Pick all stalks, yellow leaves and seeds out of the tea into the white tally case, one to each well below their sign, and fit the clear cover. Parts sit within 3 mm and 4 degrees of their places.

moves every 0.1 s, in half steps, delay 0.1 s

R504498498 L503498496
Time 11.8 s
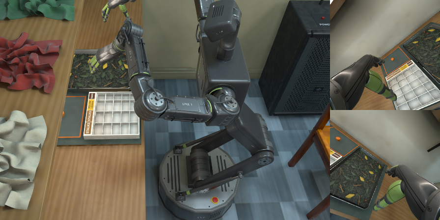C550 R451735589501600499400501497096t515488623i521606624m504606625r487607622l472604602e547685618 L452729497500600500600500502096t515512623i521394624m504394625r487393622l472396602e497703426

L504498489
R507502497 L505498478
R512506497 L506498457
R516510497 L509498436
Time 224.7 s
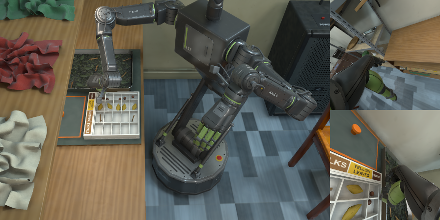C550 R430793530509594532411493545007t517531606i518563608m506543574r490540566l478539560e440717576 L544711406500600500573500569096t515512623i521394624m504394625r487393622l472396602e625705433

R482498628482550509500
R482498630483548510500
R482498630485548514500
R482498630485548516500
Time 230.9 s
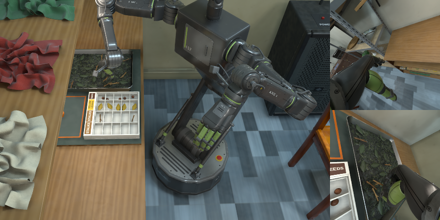C550 R446789540521596516426505568000t518537606i520553608m506544567r490541560l478541554e440712580 L544711406500600500573500569096t515512623i521394624m504394625r487393622l472396602e625704433

R556498389508464485500e517516379
R558498390509464487500e529512380 Le497502499
R558500390510464489500
R558498390511464490500
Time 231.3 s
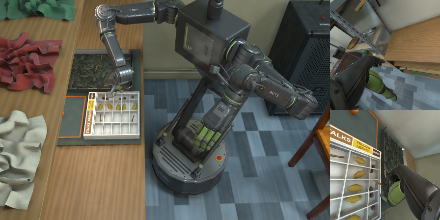C550 R458790516525592529412509546000t518537606i520553608m506544567r490541560l478541554e446715554 L544711405500600500573500569096t515512623i521394624m504394625r487393622l472396602e625705433

R558498390513464490500
R557500393513466490500
R554500399512468492500
R545500414509472496500e577520419
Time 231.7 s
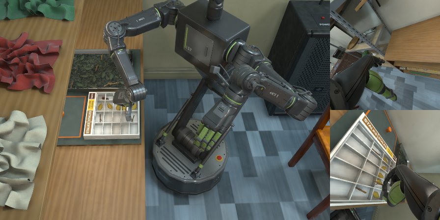C550 R471789492522586545404513523000t518537606i520553608m506544567r490541560l478541554e461718530 L545711405500600500573500569096t515512623i521394624m504394625r487393622l472396602e625705433

R532498438507478497500e557528448
R520498464503486496500e537530467
R507500488502494499500e518518487
R501498497
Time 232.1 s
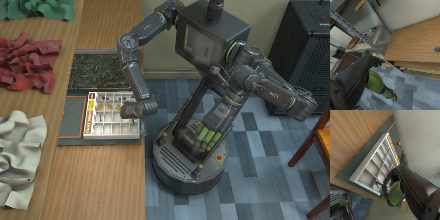C550 R478789480518583553402515509000t518537606i520553608m506544567r490541560l478541554e470723522 L545711405500600500573500569096t515512623i521394624m504394625r487393622l472396602e625704433

R499500503498500501500
hold
hold
hold
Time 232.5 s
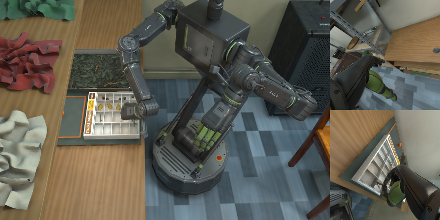C550 R478790480517583552402515509000t518537606i520553608m506544567r490541560l478541554e470723522 L545711405500600500573500569096t515512623i521394624m504394625r487393622l472396602e625704433

hold
R498498505
R496498506
hold
hold
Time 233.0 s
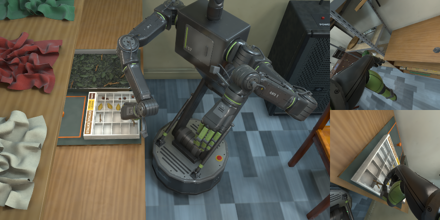C550 R477790480517583552402515509000t518537606i520553608m506544567r490541560l478541554e470723523 L544711405500600500573500569096t515512623i521394624m504394625r487393622l472396602e625704433

hold
R501498493
R501500484e517516490
R502514481e523530487
R503530483e528534484
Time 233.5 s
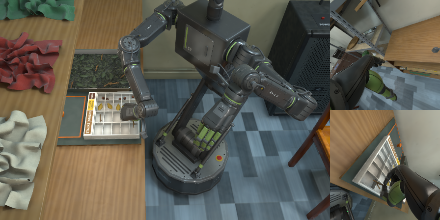C550 R477791477518583552402515509000t518537606i520553608m506544567r490541560l478541554e472726521 L545711405500600500573500569096t515512623i521394624m504394625r487393622l472396602e625705433

R501538488e527536487
R501538497e518538496
R500522504
hold
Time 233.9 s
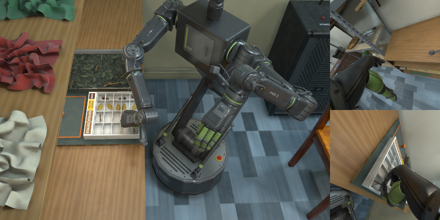C550 R478799475518583553402515509000t518537606i520553608m506544567r490541560l478541554e476733520 L545711405500600500573500569096t515512623i521394624m504394625r487393622l472396602e625704433

hold
hold
Ri500498499r500501499
Rt500501500i500499500r500500499
